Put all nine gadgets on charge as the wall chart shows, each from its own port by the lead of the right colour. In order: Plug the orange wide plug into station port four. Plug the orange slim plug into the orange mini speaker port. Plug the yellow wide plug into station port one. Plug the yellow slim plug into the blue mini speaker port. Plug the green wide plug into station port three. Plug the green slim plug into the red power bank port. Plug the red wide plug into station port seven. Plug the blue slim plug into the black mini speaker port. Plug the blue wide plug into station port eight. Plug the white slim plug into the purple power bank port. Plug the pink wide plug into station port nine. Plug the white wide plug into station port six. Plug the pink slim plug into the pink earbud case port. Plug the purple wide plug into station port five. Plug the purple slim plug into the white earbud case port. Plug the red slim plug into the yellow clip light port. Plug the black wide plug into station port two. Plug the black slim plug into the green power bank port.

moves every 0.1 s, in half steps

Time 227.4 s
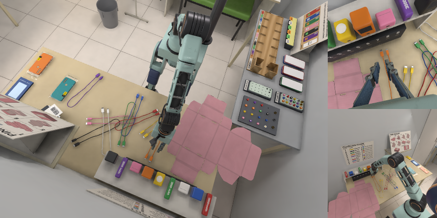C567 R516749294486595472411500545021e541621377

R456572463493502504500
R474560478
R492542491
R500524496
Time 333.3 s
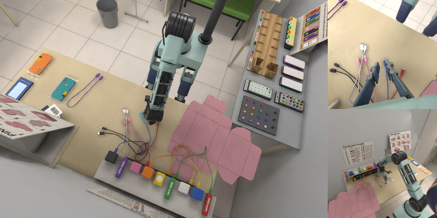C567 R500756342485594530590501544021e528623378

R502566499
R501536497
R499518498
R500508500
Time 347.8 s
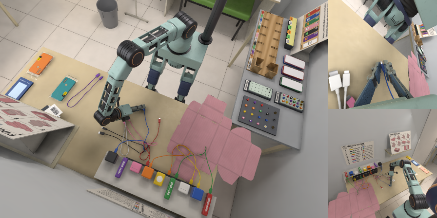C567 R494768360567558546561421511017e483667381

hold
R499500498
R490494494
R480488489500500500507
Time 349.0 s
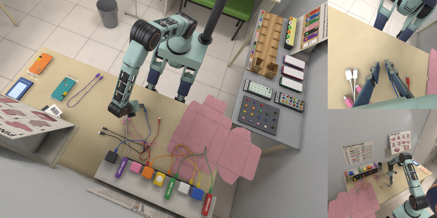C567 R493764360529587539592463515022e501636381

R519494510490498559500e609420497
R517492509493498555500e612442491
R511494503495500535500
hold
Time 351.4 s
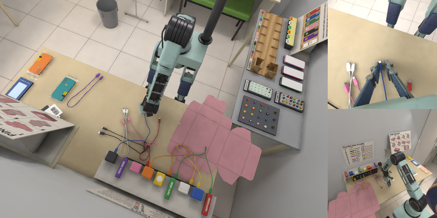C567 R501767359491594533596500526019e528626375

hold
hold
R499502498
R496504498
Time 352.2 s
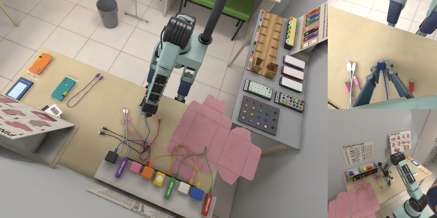C567 R500768358491594533596500526019e527627374

R500500500
hold
hold
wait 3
R500500500
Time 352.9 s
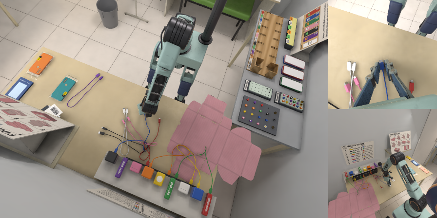C567 R500768358491594533596500526019e527627374

R498498497
R498498492
R497498490
R498500489
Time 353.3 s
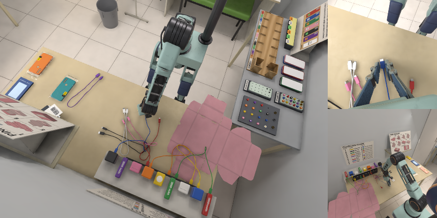C567 R499768357491594533596500526019e527627374

R499504494
R499510498
hold
R498506501500500500496
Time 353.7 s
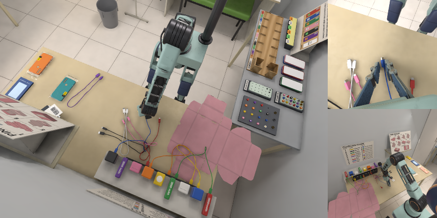C567 R499769356491594533596500526019e527628373

R500506500
R500504500
R500504500
R500504500
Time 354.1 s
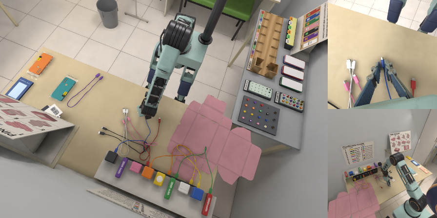C567 R499770356491594533596500526016e527629373

hold
hold
R500500500498500501484
hold
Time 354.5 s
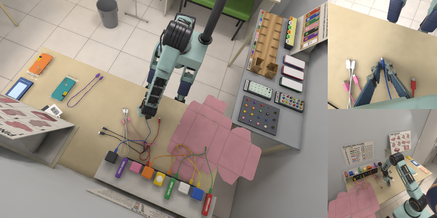C567 R499770356491594533596500526015e527629373

hold
hold
hold
hold
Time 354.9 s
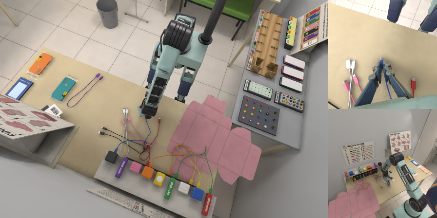C567 R499770356491594533596500526007e527629373

hold
hold
R500500500502500499514
R500500500502500499510
hold
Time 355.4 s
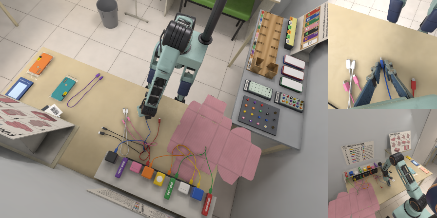C567 R499770356491594533596500526017e527629373

hold
R500496500
R500488500
R500480500
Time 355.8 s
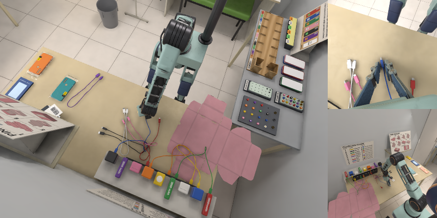C567 R499768356491594533596500526017e527628373

R500476500
R505478501497500506500
R516486507490500515500
R528496512485500522500e582474506
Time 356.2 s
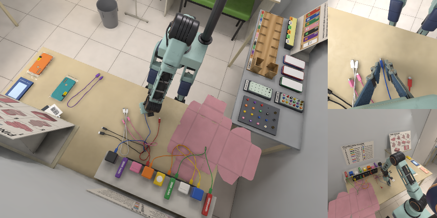C567 R501765357484595528596508526017e532623376

R531502514482498529500e614482501
R529504511484498525500e608494500
R521508509492500514500e569506495
R507512505e532512491
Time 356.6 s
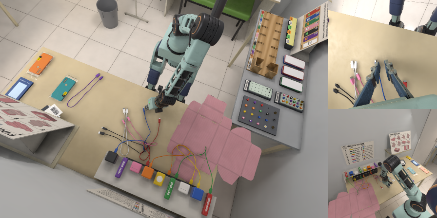C567 R507766360471594520594524525017e552622376

R493510500e508510491
R485506495500498500500e499508494
R481502495e496508493
R482502497e496506493
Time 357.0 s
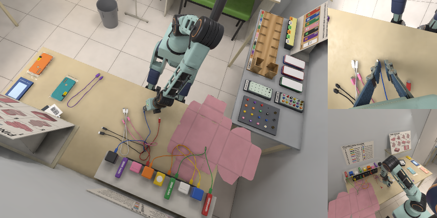C567 R503767359471594519594524526017e553624374

R482502497e496506493
R481504495e496508493
R481506495e496510493
R486504496e497508495
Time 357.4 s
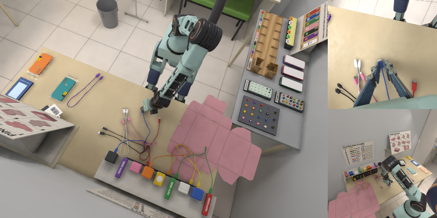C567 R499768358471594519594524525017e552625373

R493502500
hold
hold
hold
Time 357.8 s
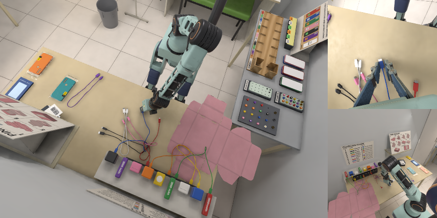C567 R499768358471594519594524526017e551626373

hold
R498500501
R497502499
R497504499e507506496
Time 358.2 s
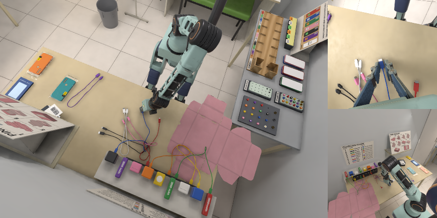C567 R498768358471594519594524525017e551626373

R497504499e511506496
R497504499498500501500e507504496
Re503502498
R500502500
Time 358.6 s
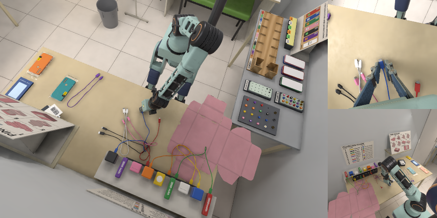C567 R498769358470594519594525525017e553627372

hold
hold
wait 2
R500502496
R498502492
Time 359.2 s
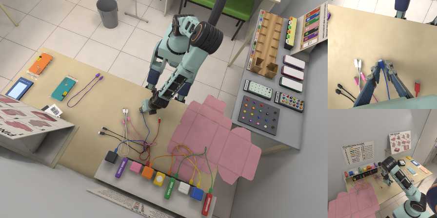C567 R498769357470594519594525525017e553627372

R498500492501500497500
R496500493
R495500496501500497500
R496502500503500494500
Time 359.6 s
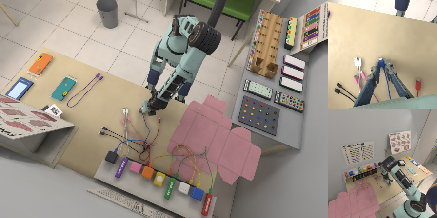C567 R497769356472594519594523525017e551627371

R496502500504500486500
R495504499503500482500
R495504499504500479500
R496504500504500479500
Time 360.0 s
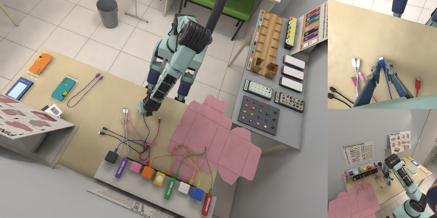C567 R496770356483596522596511526017e540627372

R496504500505500481500
R496506500505500485500
R497508499502500492500
R500500500498500501500
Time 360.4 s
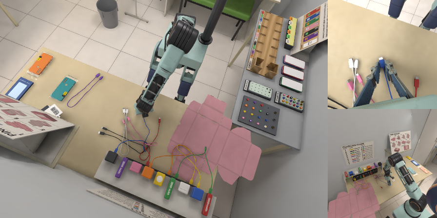C567 R496770356494596526596499526017e531628372

hold
hold
hold
hold
hold
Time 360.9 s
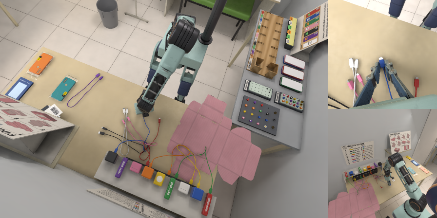C567 R496770356492597525596501526017e532628372

R500500500501500497491
R498500501501500497491
R498500501500500500491
R500500500500500500492
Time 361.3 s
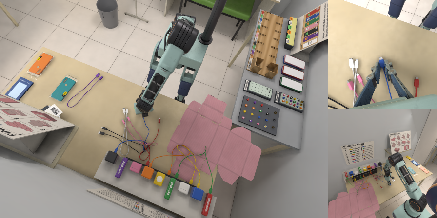C567 R496770356493597525596500526015e531628373

R502500499500500500492
R500500500500500500492
R500500500
hold
hold
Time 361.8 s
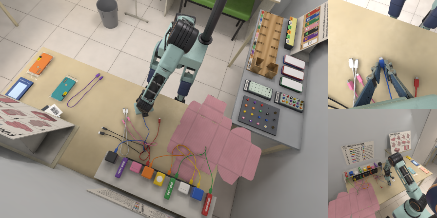C567 R496770356493597525596500526015e531628372

R503478489500498500500
R507454475500492500500
R510436457500478500500
R510434446500464500500
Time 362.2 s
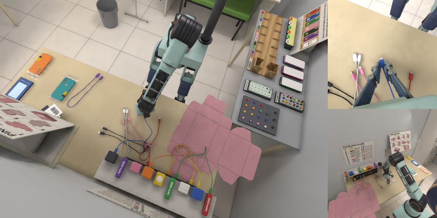C567 R497762351491597524594500534015e535623375

R511448443502446499500
R510468453503434501500
R508478454501428502500
R507480452500428500500
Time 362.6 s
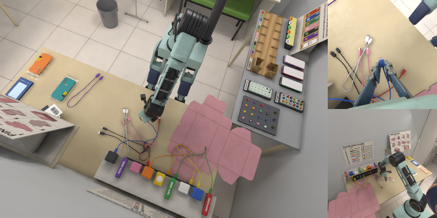C567 R499753339481596518568500573015e539620378

R508480449499426498500
R507482452500428500500
R509482451500426500500e488486516
R509482451500428500500
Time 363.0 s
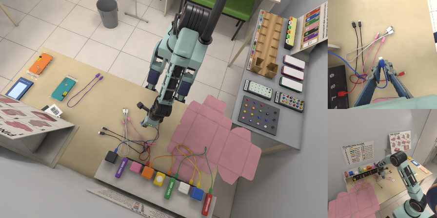C567 R501749328475597506519499598015e538617381

R506484450499428498500
R505486449499426498500
R505490444500426500500
R503498441500428500500
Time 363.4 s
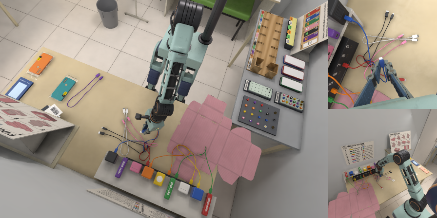C567 R503745317476597491464499593015e533615383

R500506436500426500500
R496512433499428498500
R496518433499428498500
R493524432499430498500
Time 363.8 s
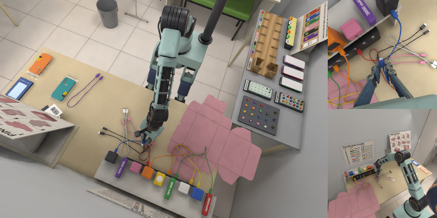C567 R503748303484597480421500561015e522621381

R489538433499450498500
R484548436498472501500
R488540456498488501500e475550473
R493522476
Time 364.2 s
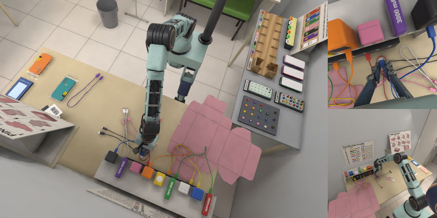C567 R500756290490597477408500538015e512634375

R495510487
R497508490
R498506492
R498504497
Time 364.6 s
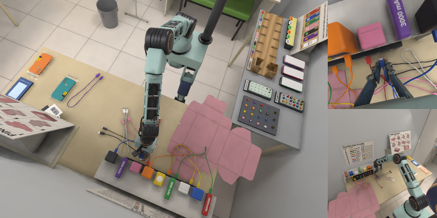C567 R499758287490597476408500538015e512637373

R499504498
hold
hold
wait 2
R499500498
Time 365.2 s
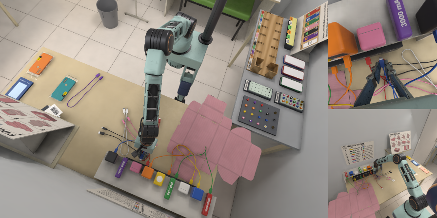C567 R499758287490597476408500539015e512637373

R500498496
R499498494
R500498493
R499498491
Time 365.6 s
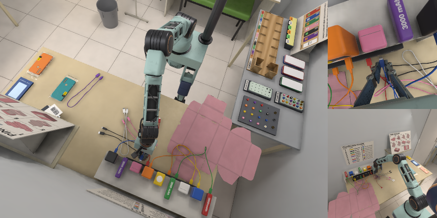C567 R499758285490597476408500539015e511638373

R498498492
R495500491
R494500490
R497500490
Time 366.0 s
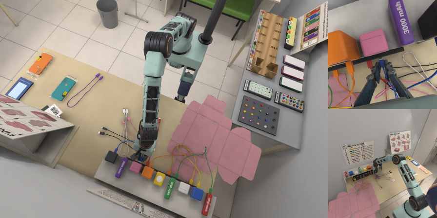C567 R498758284490597477408500538015e511639372

R496500489
R495500487498500501500
R494500485
R493500483
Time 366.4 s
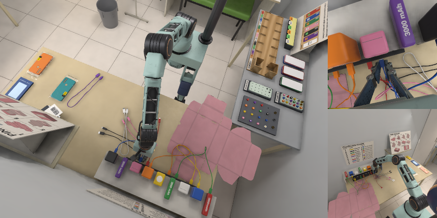C567 R498758283490597477408500539015e511641371

R491500480
R491500477
R492500479
R499500498498500501500
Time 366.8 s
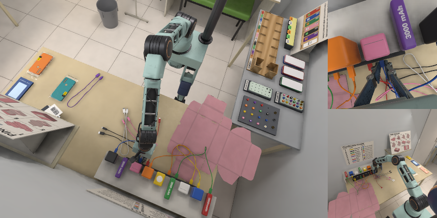C567 R497758282491597478408500539015e511643370

hold
hold
R499500498
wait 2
R499500498497500499514
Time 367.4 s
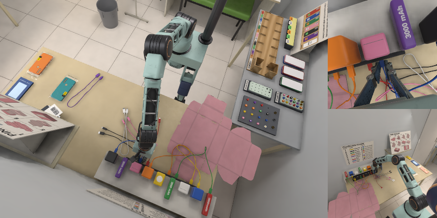C567 R497758282490597477408500538015e511641370

R499500498496500500507
R499500498498500501500
hold
R505494509
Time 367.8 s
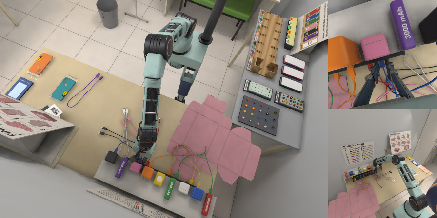C567 R497758282490597476408500538022e511641371

R513480530
R521458552
R529440571
R532424576500506500500
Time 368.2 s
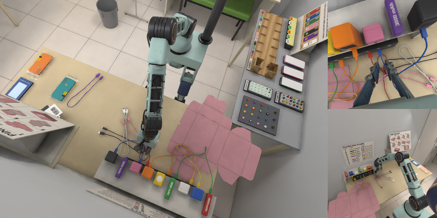C567 R502748294489596475408500539022e514628378

R534412575502516499500
R521422573502534499500
R495452572499556498500
R475484568499570498500
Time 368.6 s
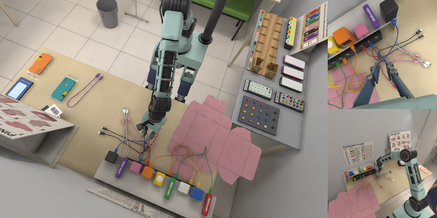C567 R504734310483596478425501566022e524611391

R465500564500576500500
R464504562501576502500e529492502
R464506562501576502500
R463506563500576500500
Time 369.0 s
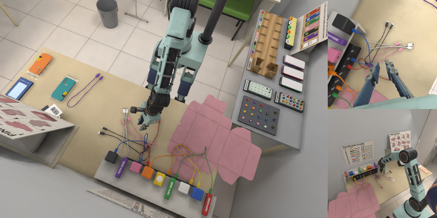C567 R496735324473596491473501596022e531609392

R464506562498574501500
R463506560499574503500
R463508560502576503500
R464508562502576503500
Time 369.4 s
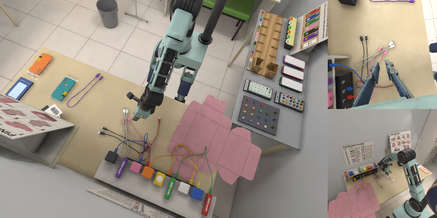C567 R488737337472596507529501596022e533609391

R466508561501574502500
R464508565501576502500
R464508562503574501500
R466512561503574501500e471516486
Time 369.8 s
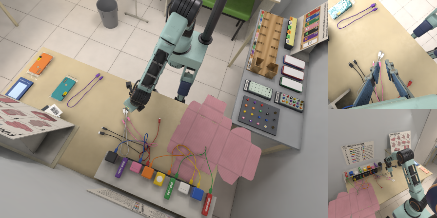C567 R480739351480595523576501565022e531612388

R467520558503574501500
R470534552503574501500
R476548542503574501500
R483564531502568499500
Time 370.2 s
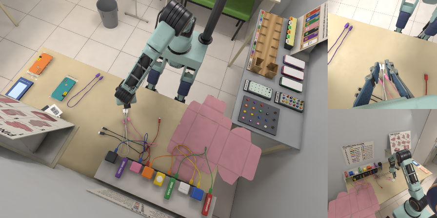C567 R474747361495595532599500514022e524618383

R489582518502554499500
R495582507500536500500
R500562500
R502536499498502501500
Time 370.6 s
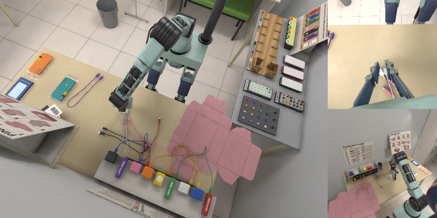C567 R473762362503594533600499492022e517630376

R500520500
R500510500
R500504500
hold
hold
